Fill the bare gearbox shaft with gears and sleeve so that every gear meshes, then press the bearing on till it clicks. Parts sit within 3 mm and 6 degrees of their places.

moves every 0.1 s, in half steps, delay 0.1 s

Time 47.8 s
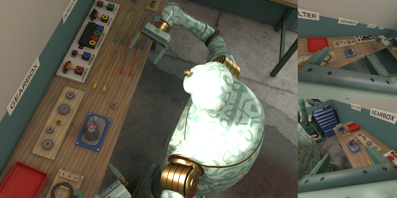C558 R530769463452546425416498554110e615784512 L492752331453548574574476562110e550785260

hold
B501504500
B505515500
B509529500
B513541500
B516550499
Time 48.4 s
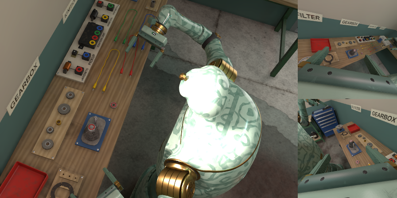C558 R525769457452545425416498554110e611784507 L487752325453548574574476563110e546785255

B517554499
R500500500 B517554500
B516550500
B513542500
B509531500
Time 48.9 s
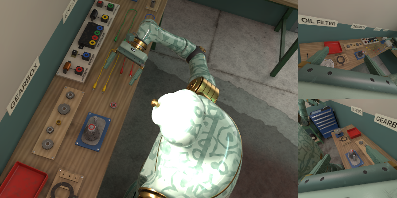C558 R505769434452546425416498554110e592784485 L466753301453548574574476562110e526785233

B505517500
hold
hold
hold
hold
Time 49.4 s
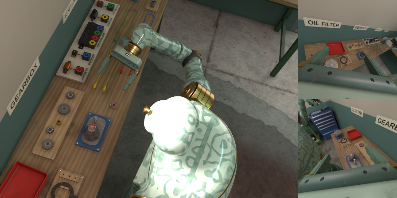C558 R501769430451545425416498554110e586784478 L463752297453548574574476562110e521785226

L499500496
hold
hold
hold
hold
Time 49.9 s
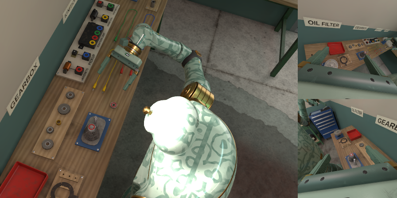C558 R501769430452546425416498554110e586784478 L463752297453548574574476562110e521785226

R483522498511498493497
R466546495520498487494
R453558492527498485500
R449566491531496483496
R447568494532496480500
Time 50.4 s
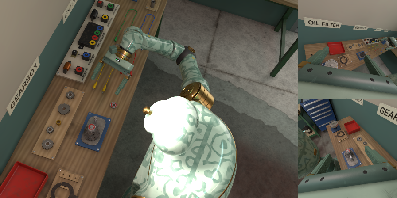C558 R493779428458561433414498552100e579781480 L463752297453548574574476562110e521785226

R447570494532498480496
R447570494535498482500
R448568496535496482496
R448566496532496480500
R450564495530496481500
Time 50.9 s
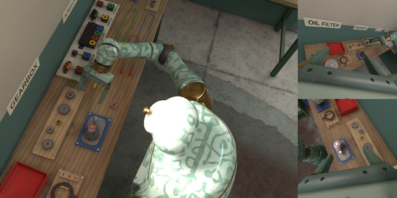C558 R479798427473584453412499548092e557778478 L463752297453548574574476562110e521785226

R456556498529496485500
R465544498524498488500
R481524498513500493500
R494506499506500499497
R500498500500500500497
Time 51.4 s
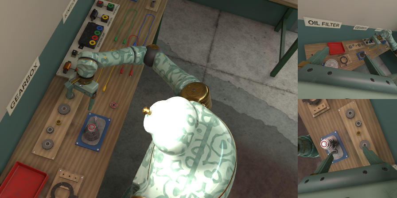C558 R469810426485594470411500545092e541775472 L462753297453548574574476562110e521785226

R502498500500500500500
hold
hold
hold
R476510485498510500500e481518482
R448522469497518503500
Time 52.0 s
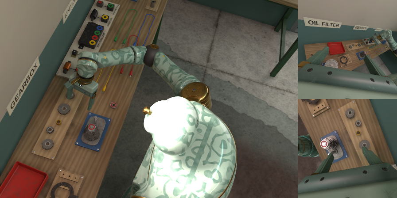C558 R469810426485594470411500545089e541775472 L463752297453548574574476562110e521785226

R426536455498526502500
R417546451498530502478
R417556451499530504500
R424562454499528504486
R438558463499522504500
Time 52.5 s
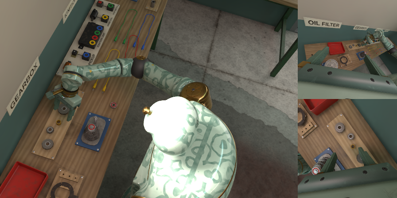C558 R450820415477593472424500565067e528782459 L462753297453548574574476562110e521785226

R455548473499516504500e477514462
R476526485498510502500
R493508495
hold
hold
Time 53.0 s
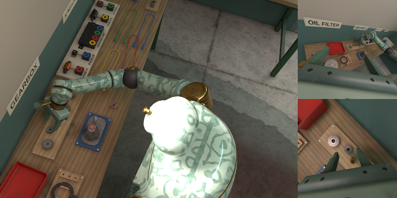C558 R440830409472593474433501574055e522786449 L462752297453548574574476562110e521785226

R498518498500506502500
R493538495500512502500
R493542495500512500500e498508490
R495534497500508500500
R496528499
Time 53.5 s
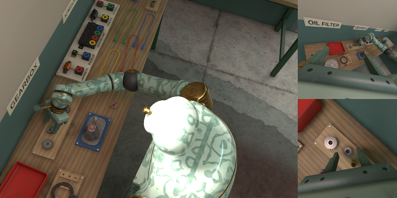C558 R439837408470592476438500578055e522788448 L463752297453548574574476562110e521785226

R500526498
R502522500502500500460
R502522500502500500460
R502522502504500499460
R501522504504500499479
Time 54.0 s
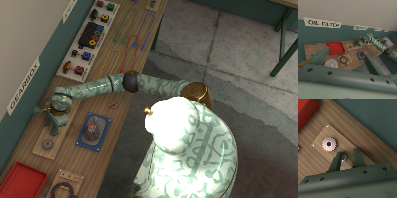C558 R438839408469592475439501579021e522789447 L463752297453548574574476562110e521785226

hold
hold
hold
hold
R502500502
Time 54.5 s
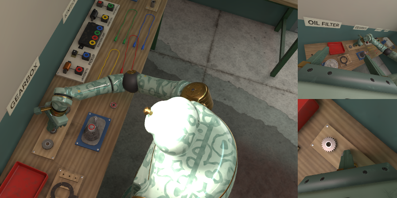C558 R438839408469592476439500579000e522789447 L463752297453548574574476562110e521785226

R503480503502500498525
R503464503500496498500
R507462505500492500540
R509468504500490500530
R507474505500490500500
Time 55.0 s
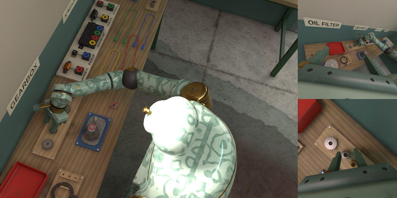C558 R439834409470592476436500577050e521786449 L463752297453548574574476562110e520785226

R503484505
R502494502
R502498500500498500500
hold
hold
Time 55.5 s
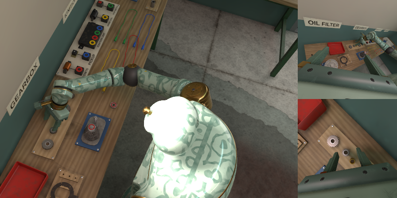C558 R440830409472592475433500574055e522783451 L463752297453548574574476562110e521785226

R507518496500506500500
R513538493500510500500
R511542493500508500500
R507536494500506500500
R503530497
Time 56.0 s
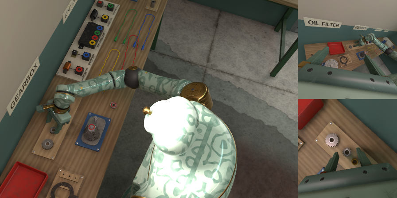C558 R442836408471592476436500577055e523787450 L463752297453548574574476562110e521785226

R500524498
R500516500
R500508500
hold
hold
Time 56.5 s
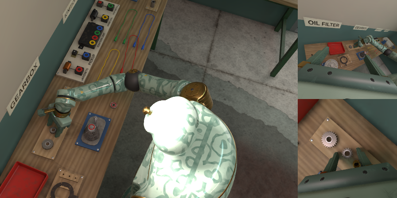C558 R442842408470593476437500578055e524790449 L463752297453548574574476562110e521785226

R500500500500500500460
R500500500500500500460
R500500500500500500460
hold
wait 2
R504472501
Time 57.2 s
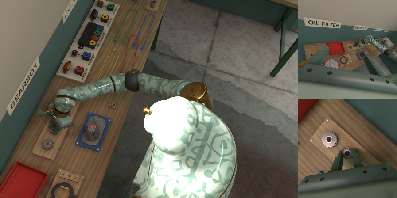C558 R442842408471593476437500578028e524790449 L463752297453548574574476562110e521785226

R513444503500498500500
R530426505500488500500e510472535
R549420509500476498500e519468545
R568422511500464498500
R581432514500458498500
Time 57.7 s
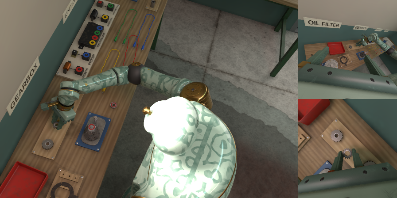C558 R448828409472593474431500572028e526784456 L462753297453548574574476562110e521785226

R592450516500456498500
R599466518498458498500
R603486519498460498500
R601502520499464496500
R586510517499472496500
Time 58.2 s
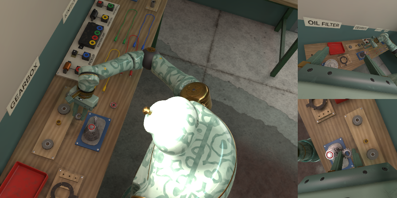C558 R473816414483592466409499541028e541777471 L463752297453548574574476562110e520785226

R567510513500480498500
R538506506500488498500
R513502501
hold
hold
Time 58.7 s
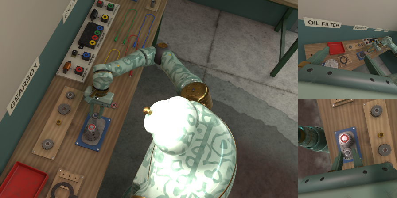C558 R487818416491593463403500526028e551776476 L463752297453548574574476562110e520785226

R502508500
R502516502
R500522502
R500526500
R502536500
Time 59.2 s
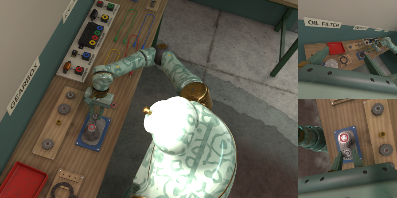C558 R487821417491593463403500526028e551777476 L463752297453548574574476562110e520785226

R500546500
R500554500e508530490
R500554500e510530490
R500544502
R500532502
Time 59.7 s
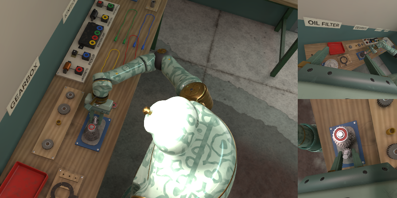C558 R487834416491592463403501526028e553784474 L463752297453548574574476562110e521785226

R500516502
R500504500
hold
hold
R500500502500500500515
hold
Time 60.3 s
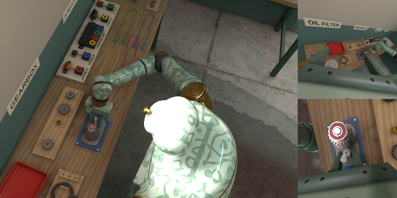C558 R487838416490592463403500526028e554785473 L463752297453548574574476562110e521785226

R502500500
hold
R500484502
R502456508
R501428514
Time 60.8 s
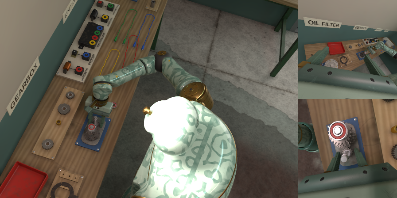C558 R487837417491592463403500526043e554785474 L463752297453548574574476562110e521785226

R503410520
R491414531500508500500
R474436541500522500500
R455466553500534500500
R439494565500544500500
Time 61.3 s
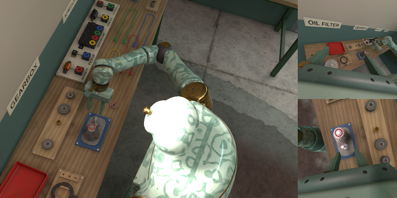C558 R485817424487593464406500533043e554775478 L463752297453548574574476562110e521785226

R430514571500550500507
R431530573500550500500
R433542573502550502515
R435550574502550502500
R441548567502544502518
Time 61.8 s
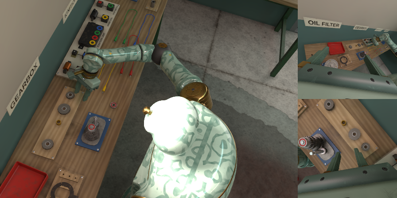C558 R467821443474593473429501571045e550777476 L463752297453548574574476562110e521785226

R453542554502536502500e477526479
R469528534502524502500
R487512515
hold
hold
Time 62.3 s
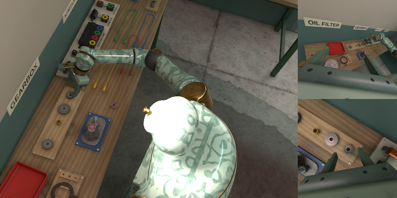C558 R456830455468593482451500587063e545781472 L462753297453548574574476562110e521785226

hold
R495520497
R493540495500498500500
R493542495500496500500
R493536497
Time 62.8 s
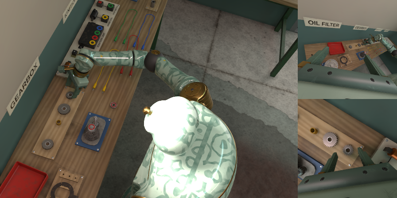C558 R455835455468593482451500587063e544783470 L463752297453548574574476562110e521785226

R498530498
R498522498
R500514498
hold
R500502500
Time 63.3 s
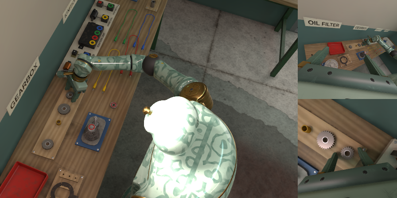C558 R454842454468593481450500586063e543786468 L463752297453548574574476562110e521785226

hold
R500500500500498500460
R500500500500500500460
R502500502500500500460
R502500502500500500464
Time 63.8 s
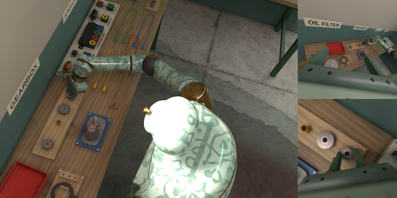C558 R454842454468593481449500586037e543786468 L463752297453548574574476562110e521785226

hold
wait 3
R503470495
R510440490500498500500
R522422472500484500500
R539420454500468500500
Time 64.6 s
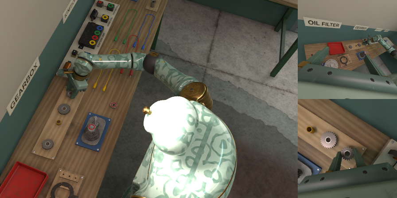C558 R455836453468593481449500586037e544784470 L462753297453548574574476562110e521785226

R550424439498458500500
R560434431498452498500
R566448423500448498500
R569462418500448498500
R573484416498452498500
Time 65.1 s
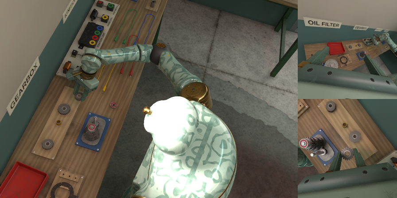C558 R469818437477593471420499561037e549775476 L463752297453548574574476562110e521785226

R571500416498456498500e508512500
R562508428500462498500
R547510444500472498500
R525506467498484498500
hold
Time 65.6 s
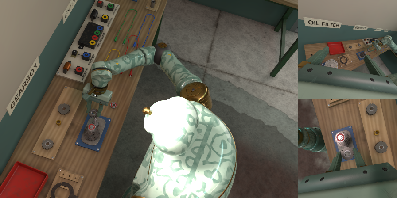C558 R486817418490593465404500528037e551776476 L463752297453548574574476562110e520785226

R502498500
hold
hold
hold
R500506500
R500514500
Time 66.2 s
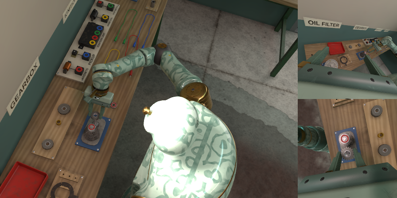C558 R487817416491593464403501526037e551776476 L463752297453548574574476562110e520785226

R500520500
R502524500
R502530502
R500536502
R500544500
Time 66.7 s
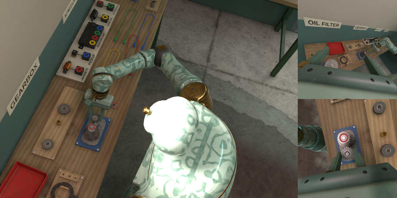C558 R487823416491593464403500526037e552779476 L463752297453548574574476562110e520785226

R500548500
R500542500502500502500
R500530500
R500514500
hold
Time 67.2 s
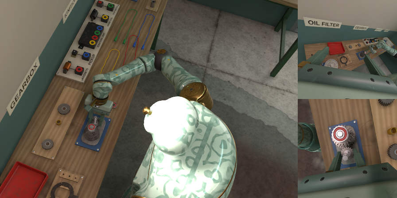C558 R487834416490593464403500526036e553784474 L463752297453548574574476562110e520785226

hold
R500502502500500500515
hold
hold
hold
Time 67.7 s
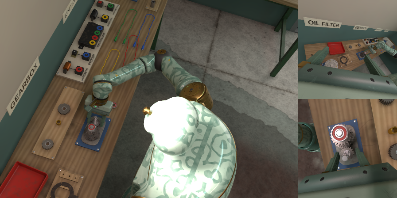C558 R487835416490593464403500526051e553784474 L463752297453548574574476562110e520785226

R502482502
R504454507
R499428513
R491412514
R468424512498512500500
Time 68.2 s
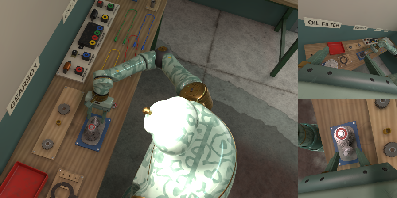C558 R487826418490593464403500526051e553780476 L463752297453548574574476562110e520785226

R435456505500532500500
R411490498500546500500
R399514497500550500500
R399534497500552500497
R405550495500552502500e449538448
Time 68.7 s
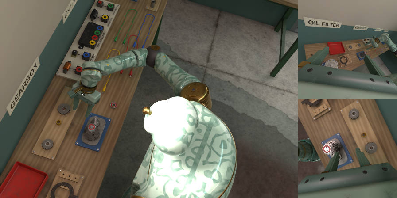C558 R469817419481593468415501553051e541777472 L462753297453548574574476562110e520785226

R417556496500548502500e457540448
R434548499503540503500e467530456
R457532500503526503500
R482516500500512502500
hold
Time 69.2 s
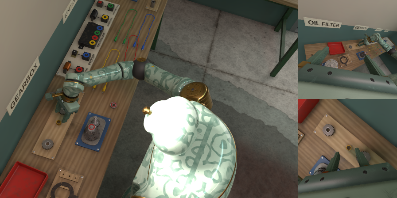C558 R449829419470593478441500581048e530784460 L462753297453548574574476562110e521785226

hold
R500500500
R498510498
R495530495
R493542495
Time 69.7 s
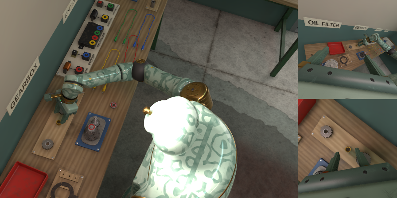C558 R448832418470593478442500582048e530785459 L463752297453548574574476562110e521785226

R493542495
R495534497
R498526498
R500520498
R500512498
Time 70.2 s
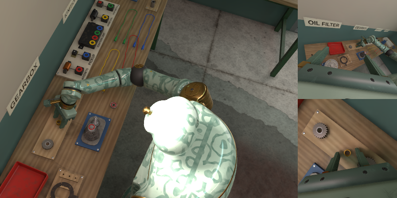C558 R446841418470593478442500582048e530789456 L463752297453548574574476562110e521785226

hold
R500500500500500500460
R500500500500500500460
R500500500500500502463
hold
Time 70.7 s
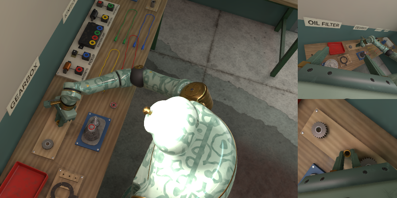C558 R446842417470593478442501582021e530790455 L463753297453548574574476562110e521785226

hold
hold
R504474501
R510444500500498500500
R522424499500486498500
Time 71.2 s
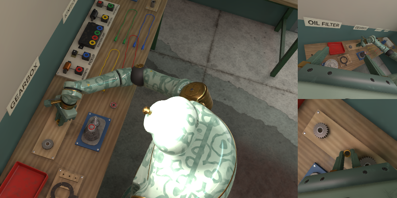C558 R447838417469593478442500582021e530789456 L462753297453548574574476562110e521785226

R538420497500474498500
R553422498500462498500
R565432497500454498500e525466539
R575448497500452498500e533474538
R585462497500454498500e541480538
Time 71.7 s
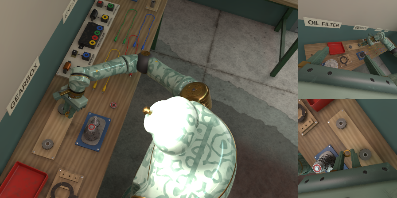C558 R460819417477593471420499560021e534779466 L463753297453548574574476562110e521785226

R598484498500456498500
R602502497500460498500
R588510498497468497500
R567508499497476497500
R538506497
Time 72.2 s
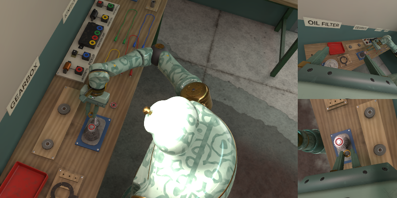C558 R484817416489593464404500529021e548776475 L463752297453548574574476562110e521785226

R514502499500496500500
R502500500
hold
hold
R500508500
R500516502
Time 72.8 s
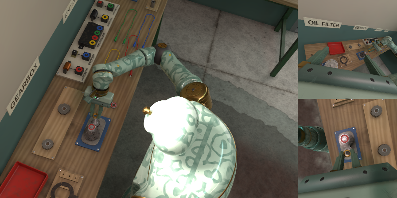C558 R487817416490593464403500526021e551776476 L463752297453548574574476562110e520785226

R500522502
R500528502
R500540500
R500548500
R500546500
